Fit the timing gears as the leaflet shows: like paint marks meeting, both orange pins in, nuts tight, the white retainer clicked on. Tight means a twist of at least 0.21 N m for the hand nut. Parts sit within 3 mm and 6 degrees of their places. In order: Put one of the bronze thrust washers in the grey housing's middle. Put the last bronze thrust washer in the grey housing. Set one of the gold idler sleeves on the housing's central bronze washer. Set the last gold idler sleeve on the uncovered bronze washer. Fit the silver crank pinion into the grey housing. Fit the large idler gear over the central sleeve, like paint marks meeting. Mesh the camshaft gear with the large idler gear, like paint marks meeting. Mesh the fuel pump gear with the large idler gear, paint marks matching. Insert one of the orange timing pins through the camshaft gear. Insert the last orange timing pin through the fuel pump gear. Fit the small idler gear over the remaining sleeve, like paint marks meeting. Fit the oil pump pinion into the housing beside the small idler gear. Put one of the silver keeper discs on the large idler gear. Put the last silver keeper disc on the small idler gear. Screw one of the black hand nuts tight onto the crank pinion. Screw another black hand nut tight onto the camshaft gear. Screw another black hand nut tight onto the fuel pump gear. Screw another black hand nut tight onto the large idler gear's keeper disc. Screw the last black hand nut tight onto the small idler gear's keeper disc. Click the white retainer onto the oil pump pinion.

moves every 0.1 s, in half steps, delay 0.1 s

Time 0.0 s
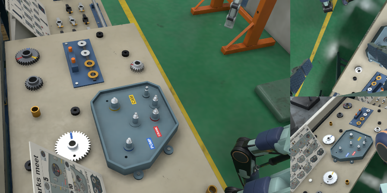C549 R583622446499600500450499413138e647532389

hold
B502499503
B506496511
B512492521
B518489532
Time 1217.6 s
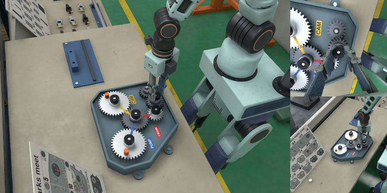C549 R524679410500600500572500570031e570535416

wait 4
R500500500500500500514
R500500500500500500509
hold
hold
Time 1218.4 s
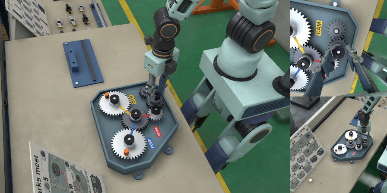C549 R524679410500600500572500570041e570535416

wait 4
R500500500500500500478
hold
hold
hold
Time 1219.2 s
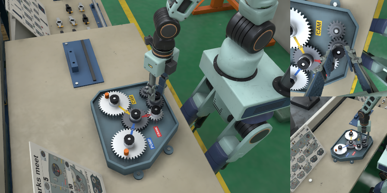C549 R524679410500600500572500570032e570535416

hold
hold
hold
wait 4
R500500500500500500515
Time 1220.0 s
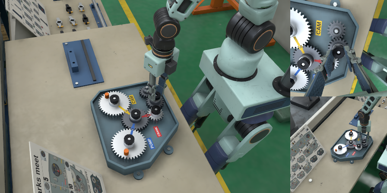C549 R524679410500600500572500570031e570535416

R500500500500500500509
hold
hold
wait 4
R500500500500500500478
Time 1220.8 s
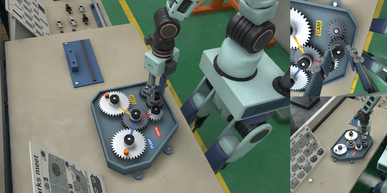C549 R524679410500600500572500570041e570535416

hold
hold
hold
hold
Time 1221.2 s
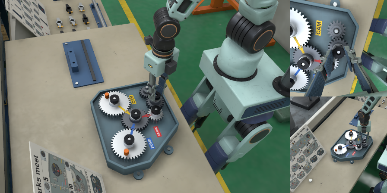C549 R524679410500600500572500570032e570535417

hold
hold
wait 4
R500500500500500500515
R500500500500500500509
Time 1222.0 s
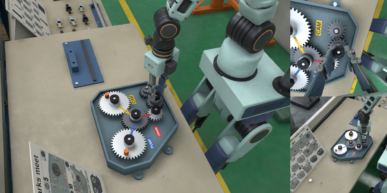C549 R524679410500600500572500570031e570535416

hold
hold
hold
hold
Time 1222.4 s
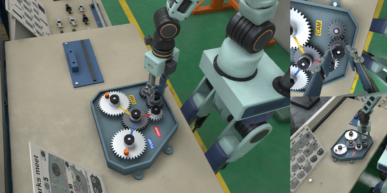C549 R524679410500600500572500570040e570535416

hold
hold
R500500500500500500478
hold
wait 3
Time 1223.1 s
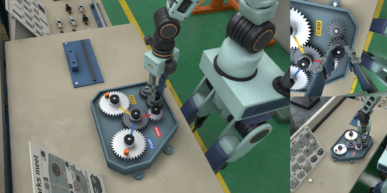C549 R524679410500600500572500570032e570535416

hold
hold
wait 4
R500500500500500500514
R500500500500500500509
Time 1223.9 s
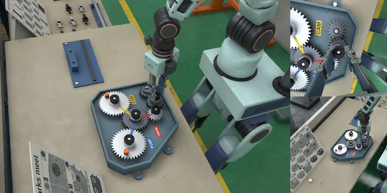C549 R524679410500600500572500570031e570535416

hold
hold
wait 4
R500500500500500500478
hold
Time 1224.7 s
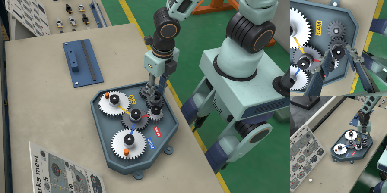C549 R524679410500600500572500570041e570535416

hold
hold
hold
hold
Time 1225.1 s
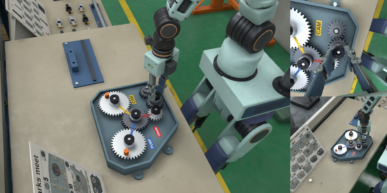C549 R524679410500600500572500570032e570535416

hold
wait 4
R500500500500500500514
R500500500500500500509
hold
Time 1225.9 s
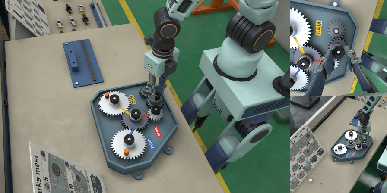C549 R524679410500600500572500570035e570535416

hold
hold
hold
hold
hold
R500500500500500500478
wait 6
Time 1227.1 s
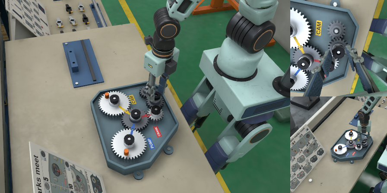C549 R524679410500600500572500570037e570535416

hold
hold
hold
hold
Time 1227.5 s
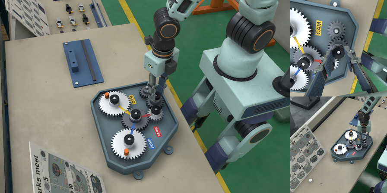C549 R524679410500600500572500570031e570535416

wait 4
R500500500500500500514
R500500500500500500509
hold
hold
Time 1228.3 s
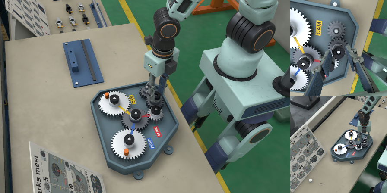C549 R524679410500600500572500570041e570535416

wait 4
R500500500500500500478
hold
hold
hold
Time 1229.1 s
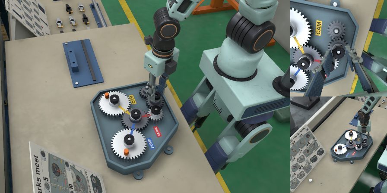C549 R524679410500600500572500570033e570535416

hold
hold
hold
hold
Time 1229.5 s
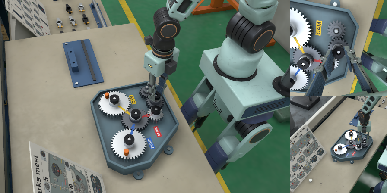C549 R524679410500600500572500570031e570535416

hold
hold
hold
R500500500500500500515
R500500500500500500509
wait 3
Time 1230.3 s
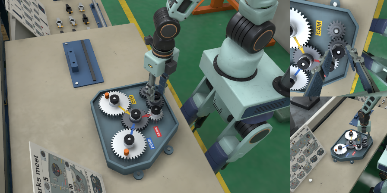C549 R524679410500600500572500570041e570535416

hold
hold
hold
R500500500500500500478
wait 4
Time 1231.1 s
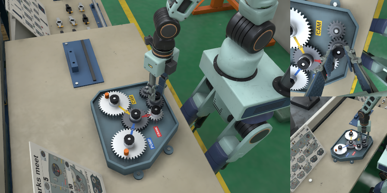C549 R524679410500600500572500570032e570535416

hold
hold
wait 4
R500500500500500500514
R500500500500500500509
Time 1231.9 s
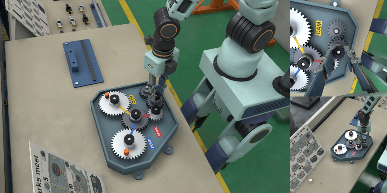C549 R524679410500600500572500570031e570535416

hold
hold
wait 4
R500500500500500500478
hold
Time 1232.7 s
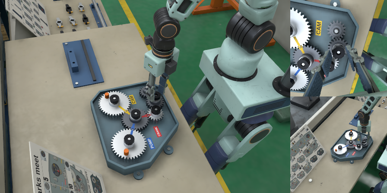C549 R524679410500600500572500570041e570535416

hold
hold
hold
hold
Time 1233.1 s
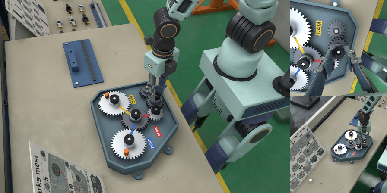C549 R524679410500600500572500570032e570535416

hold
hold
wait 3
R500500500500500500515
R500500500500500500509
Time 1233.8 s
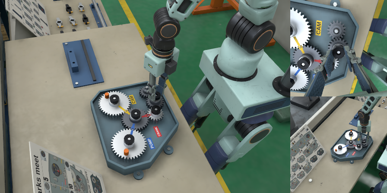C549 R524679410500600500572500570032e570535416

hold
hold
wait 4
R500500500500500500478
hold
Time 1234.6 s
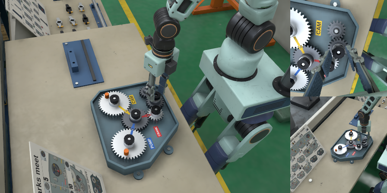C549 R524679410500600500572500570041e570535416

hold
hold
hold
hold
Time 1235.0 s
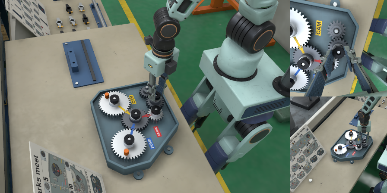C549 R524679410500600500572500570032e570535416

hold
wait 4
R500500500500500500515
R500500500500500500509
hold
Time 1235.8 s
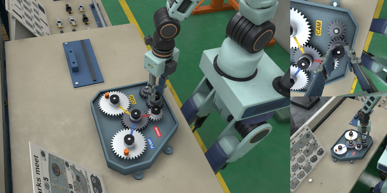C549 R524679410500600500572500570035e570535416

hold
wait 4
R500500500500500500478
hold
hold
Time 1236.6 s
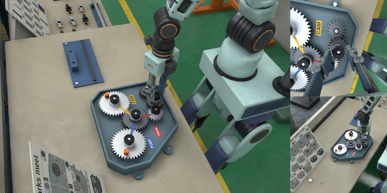C549 R524679410500600500572500570037e570535416

hold
hold
hold
hold
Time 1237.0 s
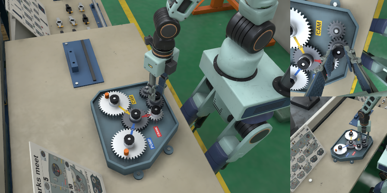C549 R524679410500600500572500570031e570535416

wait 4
R500500500500500500514
R500500500500500500509
hold
hold
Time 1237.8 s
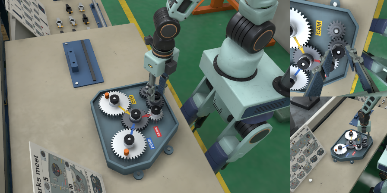C549 R524679410500600500572500570041e570535416

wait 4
R500500500500500500478
hold
hold
hold
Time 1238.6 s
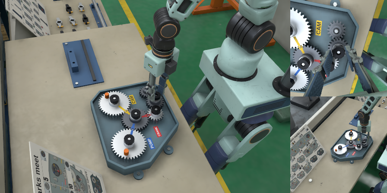C549 R524679410500600500572500570033e570535416

hold
hold
hold
hold
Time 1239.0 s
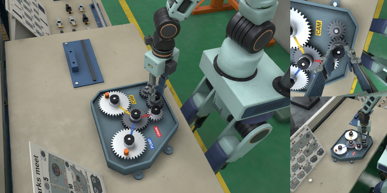C549 R524679410500600500572500570031e570535416

hold
hold
hold
R500500500500500500514
R500500500500500500509
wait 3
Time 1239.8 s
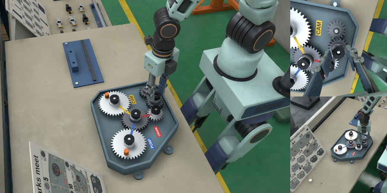C549 R524679410500600500572500570041e570535416

hold
hold
hold
R500500500500500500478
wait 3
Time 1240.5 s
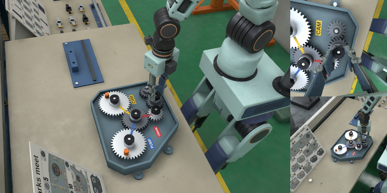C549 R524679410500600500572500570032e570535417

hold
hold
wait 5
R500500500500500500514
R500500500500500500509
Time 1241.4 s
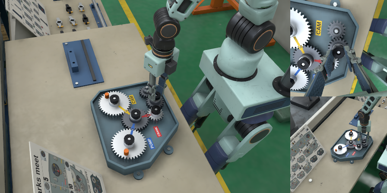C549 R524679410500600500572500570031e570535416

hold
hold
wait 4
R500500500500500500478
hold
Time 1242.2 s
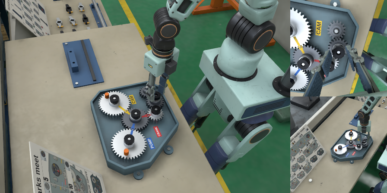C549 R524679410500600500572500570041e570535416

hold
hold
hold
hold
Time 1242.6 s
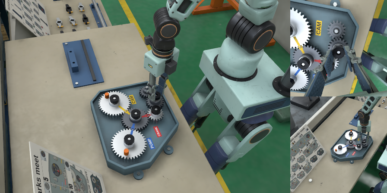C549 R524679410500600500572500570032e570535416

hold
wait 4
R500500500500500500514
R500500500500500500509
hold
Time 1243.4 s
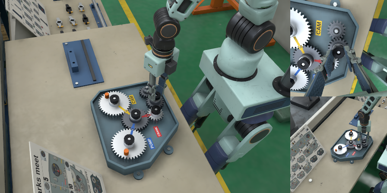C549 R524679410500600500572500570033e570535416

hold
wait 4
R500500500500500500478
hold
hold
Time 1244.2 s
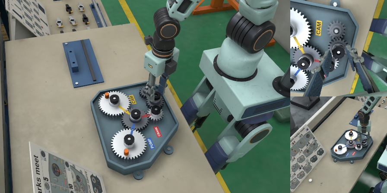C549 R524679410500600500572500570039e570535416

hold
hold
hold
hold
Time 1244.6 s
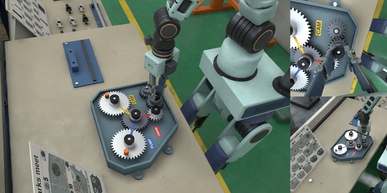C549 R524679410500600500572500570031e570535416

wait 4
R500500500500500500514
R500500500500500500509
hold
hold
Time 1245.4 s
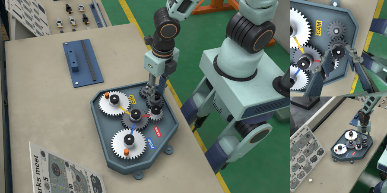C549 R524679410500600500572500570041e570535416

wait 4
R500500500500500500478
hold
hold
hold
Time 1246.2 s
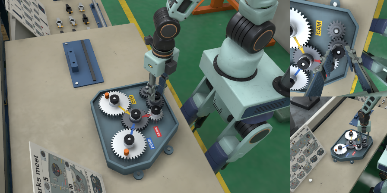C549 R524679410500600500572500570032e570535416

hold
hold
hold
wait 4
R500500500500500500515
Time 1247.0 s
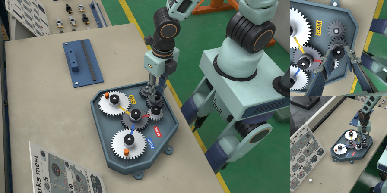C549 R524679410500600500572500570031e570535416

R500500500500500500509
hold
hold
hold
